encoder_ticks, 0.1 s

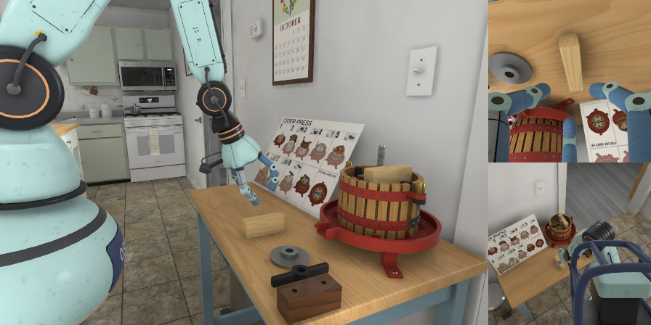R joints -10 25 137 28 -10 -70, 425 61 120, 40 0 -92, 57 78 25, 55, tips 0 -35 146, 31 18 146, -31 18 146. Torso joints 320. Base. Camera 149 -559 351, 35 91 -22, 93 -37 -2
1929,2336,3604,2365,1930,1256,55,0,-35,146,31,18,146,-31,18,146,320,0,0,2048

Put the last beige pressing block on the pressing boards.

1916,2341,3603,2418,1948,1030,55,0,-35,146,31,18,146,-31,18,146,320,0,0,2048
